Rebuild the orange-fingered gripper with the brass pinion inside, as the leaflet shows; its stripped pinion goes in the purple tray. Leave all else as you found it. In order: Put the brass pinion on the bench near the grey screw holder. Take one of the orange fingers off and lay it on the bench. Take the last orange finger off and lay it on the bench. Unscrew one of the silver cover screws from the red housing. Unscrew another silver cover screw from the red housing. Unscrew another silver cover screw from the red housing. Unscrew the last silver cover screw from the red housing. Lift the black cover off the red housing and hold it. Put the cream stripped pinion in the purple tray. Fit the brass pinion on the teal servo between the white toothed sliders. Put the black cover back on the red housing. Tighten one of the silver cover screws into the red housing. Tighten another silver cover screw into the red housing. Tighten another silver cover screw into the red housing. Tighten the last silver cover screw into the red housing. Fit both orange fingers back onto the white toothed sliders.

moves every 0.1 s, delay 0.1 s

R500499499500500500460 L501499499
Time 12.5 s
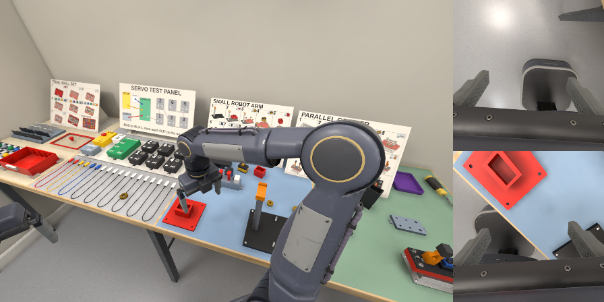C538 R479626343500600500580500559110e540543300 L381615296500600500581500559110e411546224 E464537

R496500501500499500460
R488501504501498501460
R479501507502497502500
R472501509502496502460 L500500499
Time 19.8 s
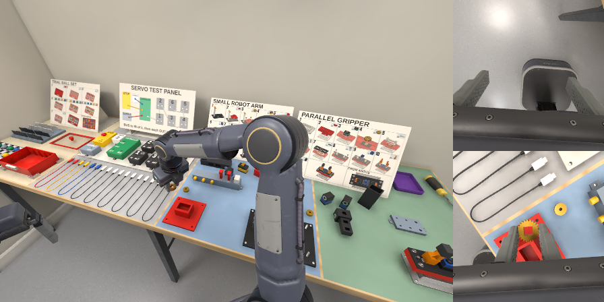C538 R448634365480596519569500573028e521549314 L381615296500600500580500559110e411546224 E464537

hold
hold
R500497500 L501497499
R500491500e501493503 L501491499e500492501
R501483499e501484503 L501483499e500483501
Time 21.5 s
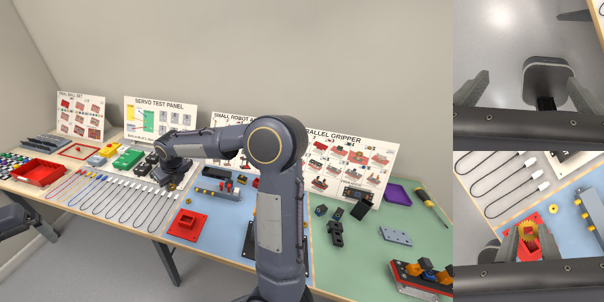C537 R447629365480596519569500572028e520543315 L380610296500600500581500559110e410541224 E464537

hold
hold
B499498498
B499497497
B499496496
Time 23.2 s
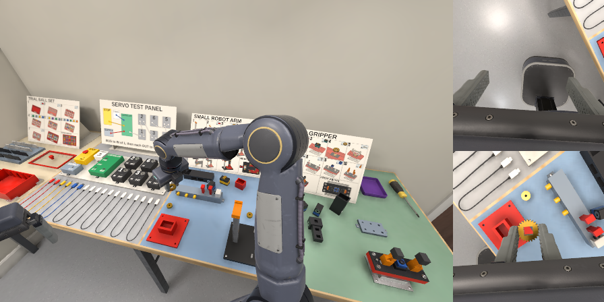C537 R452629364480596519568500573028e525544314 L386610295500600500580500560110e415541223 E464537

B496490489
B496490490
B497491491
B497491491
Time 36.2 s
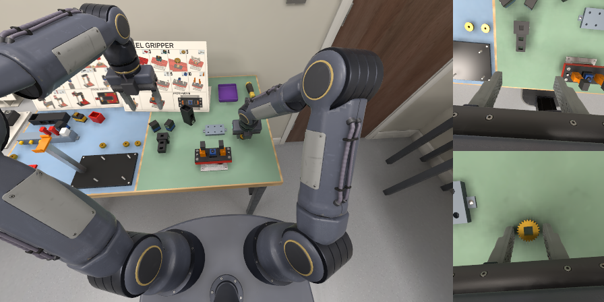C558 R521665378498596527600500507040e548548319 L439604360500600500600500507066e426535283 E496558

hold
hold
R500497499 L502501498501503499500
R500485499 L509506495504515497500
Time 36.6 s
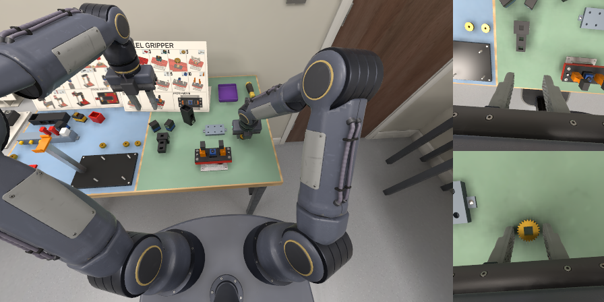C558 R521665378498596527600500507040e548548319 L439604360500600500600500507040e426535283 E496558

R500471499 L515510491508527494500
R501458498 L519512488510534492500
R500451498500499500500 L520513487510536492500
R498451497500495500500 L522514488510537492500
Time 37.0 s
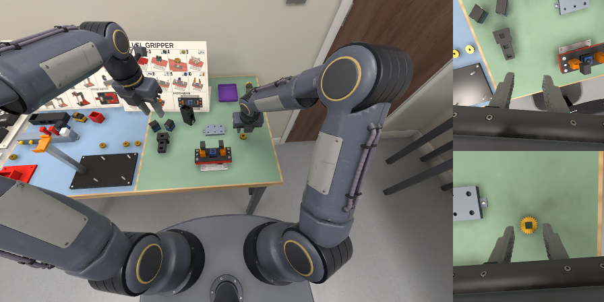C558 R521652377498596528600500507040e552544314 L446608356511599509594492467040e423534277 E496558

R497455493501488500500 L522514488510537491500
R493463485501476501500 L521514487509536491500
R488469477501466501500 L522516486510536492500
R486477473501460501500 L524520485510537492500
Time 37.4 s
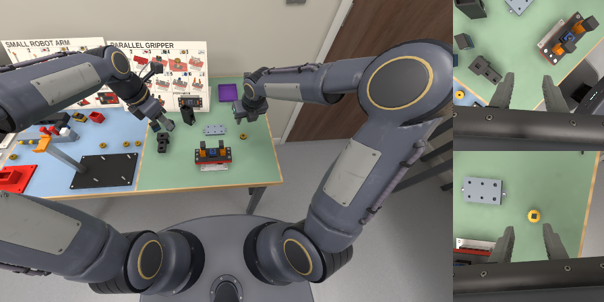C559 R518638370490596527595501532040e561541300 L455619348529595511562490422040e421537270 E496558

R486484472501458501500 L525523486509535492500
R486487472501457502500 L527530488508532492500
R485489471501457502500 L527533490507526494500
R484491470501457502500 L523533494505516496500
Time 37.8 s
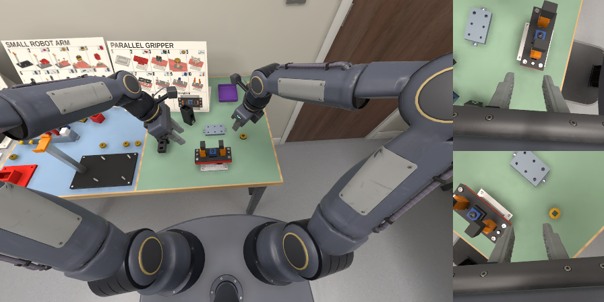C559 R512631358474595517559501581040e571540294 L466630343544590505517497402040e418539274 E496558

R482494471502458502500 L518527497502507498500
R476502472502462502500 L511518499
R472511477501469501500 L504507500501500500500
R471518484500481500500
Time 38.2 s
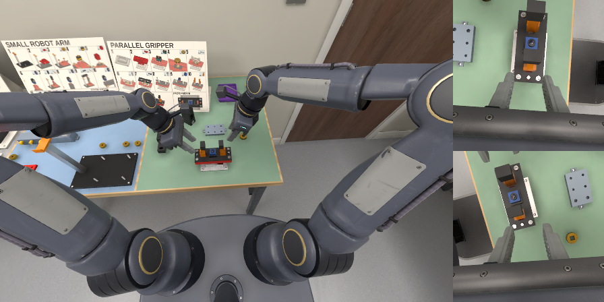C559 R503630347466594502505500600040e574542295 L472640342547588503507500400040e417543283 E496558

R475519492500492500500
R484513496
R494505499
hold
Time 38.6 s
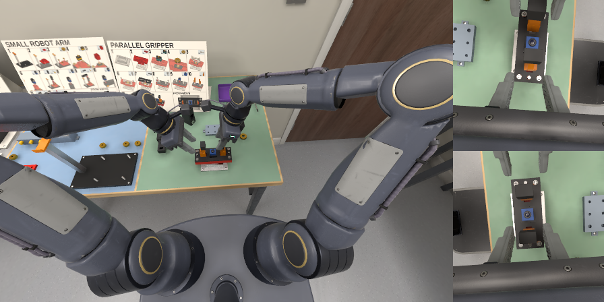C558 R494633347466594497492500600040e570542307 L472637345547588504507500400040e418539285 E496558

hold
R501500499
hold
hold
L500499498
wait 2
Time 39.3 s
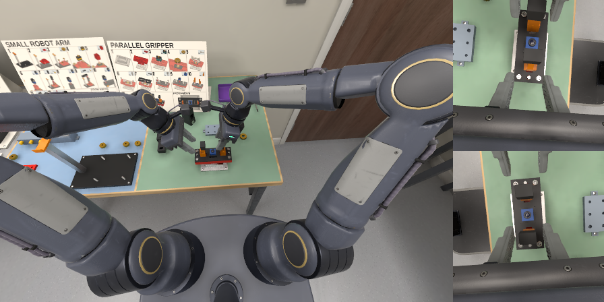C558 R494634347466594497492500600040e570542307 L472637345547588504507500400040e417539285 E496558

hold
R496509499 L507509500
R493519498 L514520500
R491525498 L517525500
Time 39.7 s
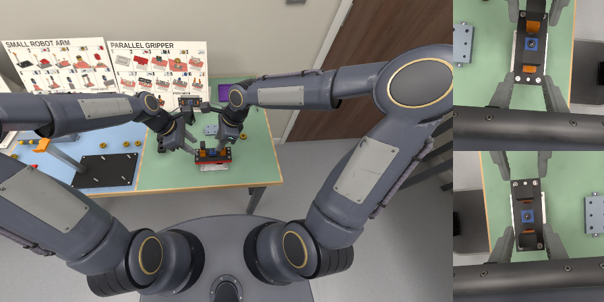C559 R493640344466594497492500600040e569546305 L474643342547588503507500400040e418543284 E496558

R490526498 L516523499
R490524498 L510515498
R492521498 L504506499
R495513498 L501501499
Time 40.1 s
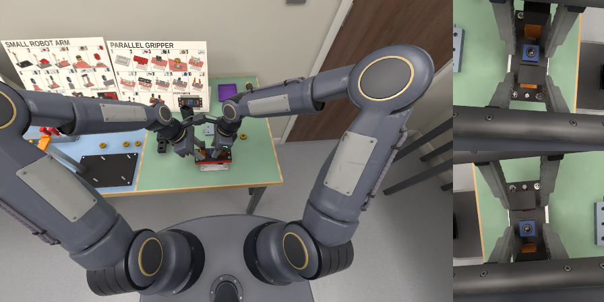C558 R489647346466594497492500600040e564546315 L479648345547588503507500400040e419543295 E496558

R498506498
R500501499 L501499499
hold
hold
hold
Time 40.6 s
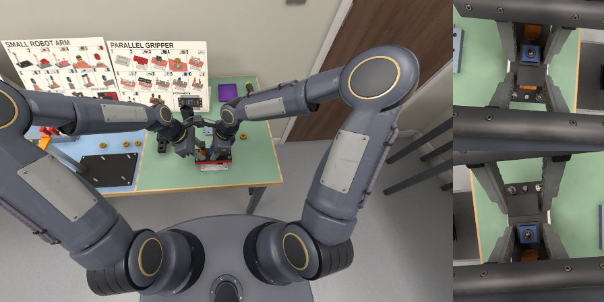C558 R488650346466594497492500600040e562547317 L479648345547588504507500400040e419543295 E496558

L500499499500500500460
hold
hold
hold
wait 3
